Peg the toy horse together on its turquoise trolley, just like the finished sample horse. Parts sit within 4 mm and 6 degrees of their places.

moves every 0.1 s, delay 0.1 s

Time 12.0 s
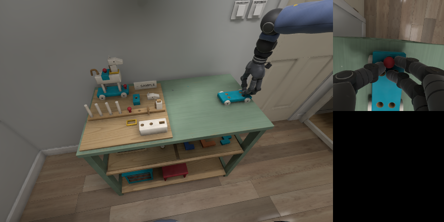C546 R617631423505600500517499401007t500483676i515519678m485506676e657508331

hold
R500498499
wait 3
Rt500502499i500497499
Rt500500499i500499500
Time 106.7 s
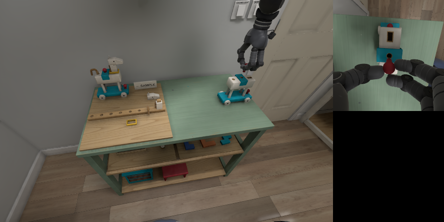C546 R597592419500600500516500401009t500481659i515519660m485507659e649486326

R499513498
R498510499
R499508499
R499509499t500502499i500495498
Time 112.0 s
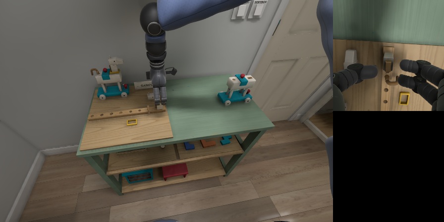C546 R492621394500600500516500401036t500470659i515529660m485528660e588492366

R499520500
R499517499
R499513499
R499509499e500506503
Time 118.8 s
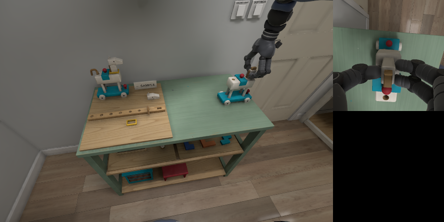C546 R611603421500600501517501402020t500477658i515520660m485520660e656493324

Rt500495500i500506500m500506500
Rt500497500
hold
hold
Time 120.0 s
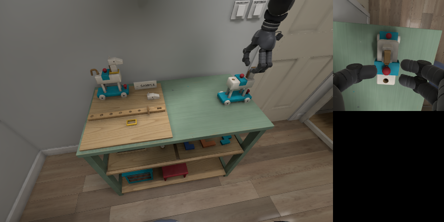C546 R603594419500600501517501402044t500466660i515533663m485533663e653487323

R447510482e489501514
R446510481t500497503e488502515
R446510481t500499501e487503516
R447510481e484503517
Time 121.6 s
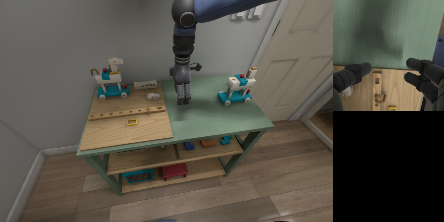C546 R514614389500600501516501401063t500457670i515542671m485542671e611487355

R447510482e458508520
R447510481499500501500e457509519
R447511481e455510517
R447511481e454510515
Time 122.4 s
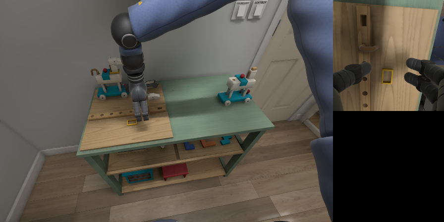C546 R472623375500600500516500401063t500457670i515542671m485542671e571493369

R466515488e467513506
R480514493e480512505
R491511496
hold
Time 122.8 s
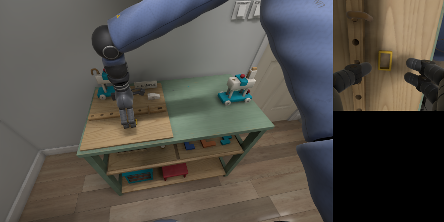C546 R458630370500600500516500401063t500457670i515542671m485542671e557498371

R499501499
hold
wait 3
R500500499
hold
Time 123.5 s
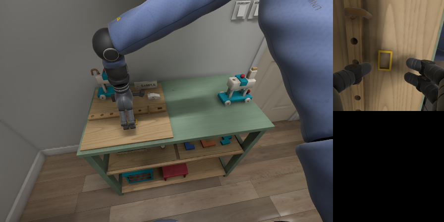C546 R458631370500600500516500401063t500457670i515542671m485542671e556499372

hold
hold
R500503499
R500508498500501499500
R500514498
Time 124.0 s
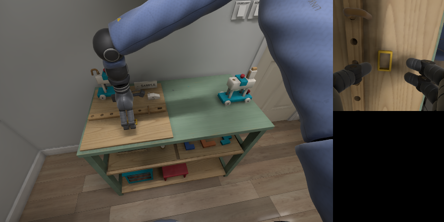C546 R458632370500600500516500401063t500457670i515542671m485542671e556499372

R500517498
R501512494
R502506489
R502501485
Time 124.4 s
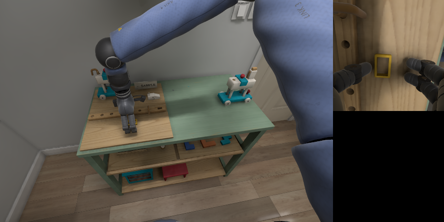C546 R458638369501600500515500401063t500457670i515542671m485542671e555504374

R502500485
R501499487
R501499490
R499498498e499498499
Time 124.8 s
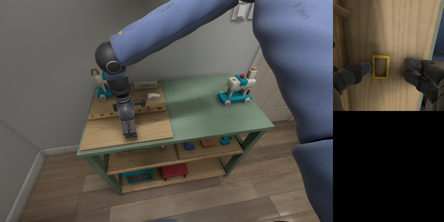C546 R459639363500600500516500401063t500457670i515542671m485542671e555504374

R498498506t500502498i500495494m500496494
R497498510t500505492i500495493m500495493
R498498510t500505492i500495493m500495493
R499498506i500496494m500496494
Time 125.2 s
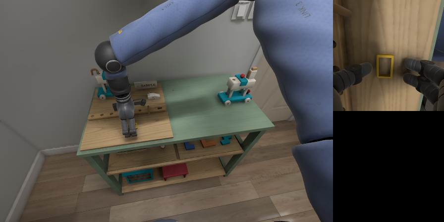C546 R459639365500600500515500401056t500459667i515538666m485538666e555503374

Ri500496496m500496496
Rt500501498
Rt500502497
Rt500503498
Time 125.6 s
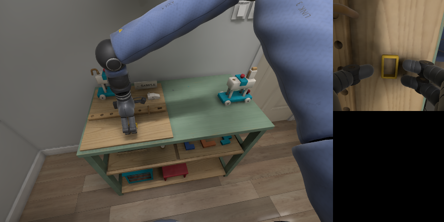C546 R459638366500600500515500401048t500463661i515533661m485533661e555503373

Rt500500502i500498499m500498499
R499501499t500501501i500499500m500499500
R499504498500499500500i500499499m500498499
R498507498t500503498i500498499m500498499
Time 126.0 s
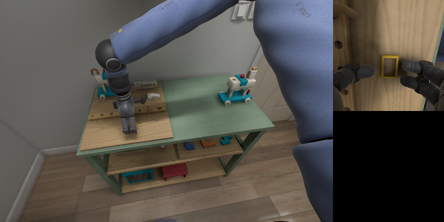C546 R459639366500600500515500401046t500464660i515532660m485532660e555503374

R499509498501499500500t500500499i500499500m500500499
R499507499t500501499i500501500m500501500
R499505499
Rm500501501
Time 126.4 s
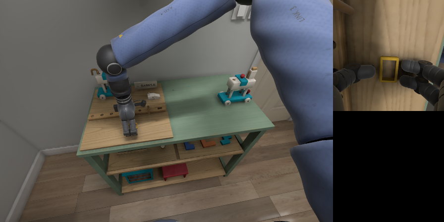C546 R459642366500600500517500401043t500466659i515531660m485531659e554506374

hold
Rt500505500i500496501m500497501
Rt500506500m500496501
Ri500496500m500495500
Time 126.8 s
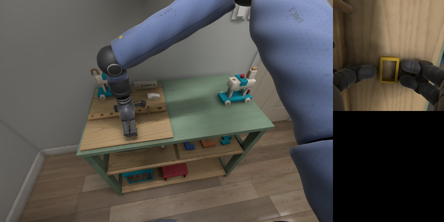C546 R459643366500600500517500401042t500467659i515532660m485532660e554506375

Rt500504500i500495500m500495500
Ri500495500m500495500
Rt500502500i500495500m500495500
Rt500498499i500501500m500501500
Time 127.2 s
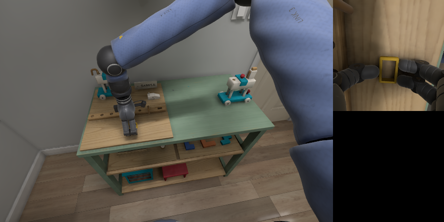C546 R459643366500600500517500401031t500472659i515526660m485525660e554506375

Rt500500498i500499499m500499499
Rt500501498
R499497499t500503500i500498500m500498500
R499493499t500503500
R500491499
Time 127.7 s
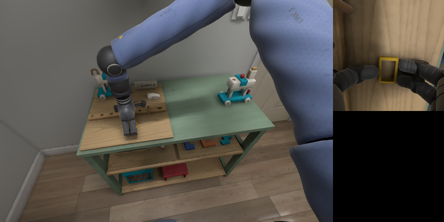C546 R459643366500600500517500401031t500472657i515525659m485525659e554506375

R500489499i500497499m500497499
R501485500
R504481501t500503499e508487495
R516480505e520484494
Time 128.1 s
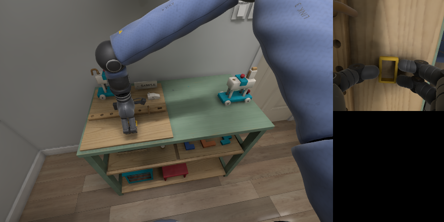C546 R459639366500600501517500401030t500472658i515525660m485525660e555503373

R529480510
R540481515
R546483517
R548484517e549490490
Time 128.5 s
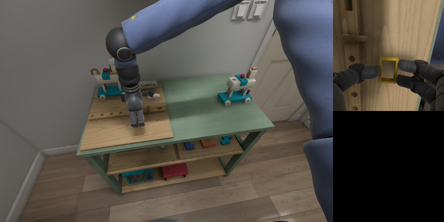C546 R468631369500600501517501401030t500472658i515525660m485525660e568497371

R548484517e548489487
R548484517e546490486
R548483517e546491484
R548483517e545493483
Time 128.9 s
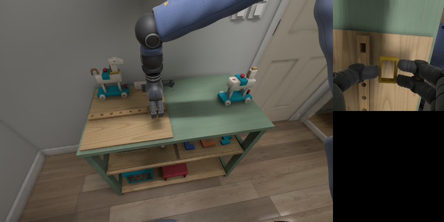C546 R488624377500600501517501401030t500472658i515525660m485525660e589492365

R548484517e543494482
R548484517e541495481
R548483518500500499500e540495480
R548484517e538496479
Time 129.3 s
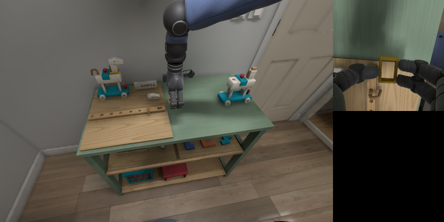C546 R512617386499600500517501401030t500472658i515525660m485525660e608488357

R548483517e536496479
R548483517e534498479
R547483518e532498479
R548484517e530499479
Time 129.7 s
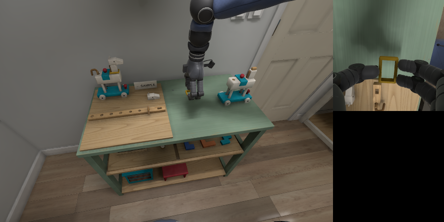C546 R533610393499600500517500401030t500472658i515525660m485525660e624487347

R548483517e528499479
R548483517e525499479
R548484517e522500481
R548483517e521500482
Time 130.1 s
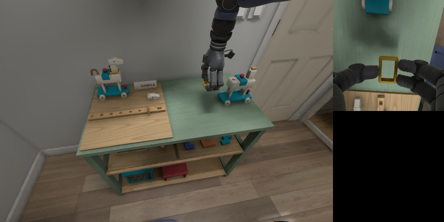C546 R554604401499600500517500401030t500472658i515525660m485525660e637485338

R547483517e519500483
R548483517e516500485
R547483517e514500486
R548483517e512500488
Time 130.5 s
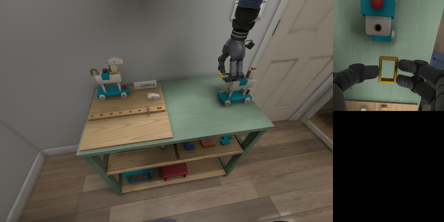C546 R574597409499600500517500401030t500472658i515525660m485525660e645485329

R547483517e509500490
R547484517e508500491
R546485517e506501494
R540491514e504502497
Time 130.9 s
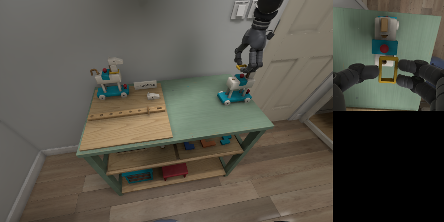C546 R593591415499600500517500401030t500472658i515525660m485525660e650485323

R532497511
R519502507
R508505503
R501504500
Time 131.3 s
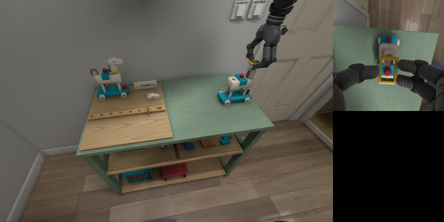C546 R609589421499600500517500401030t500472658i515525660m485525660e652485322

hold
R499499498
hold
hold
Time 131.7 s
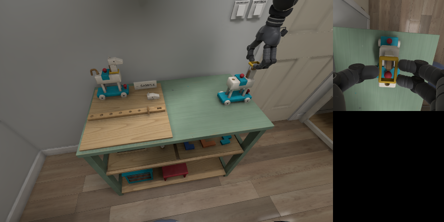C546 R610591422500600500517500401030t500472658i515525660m485525660e653486322

hold
hold
R498498499
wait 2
R499498499
hold
R499500498
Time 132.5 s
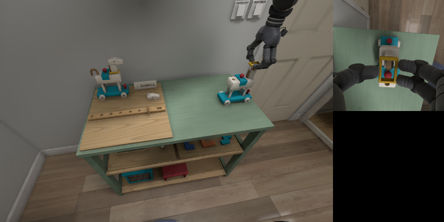C546 R610591422500600500517500401030t500472658i515525660m485525660e653486322

R500503497
R500507497
R499510498
R499511499
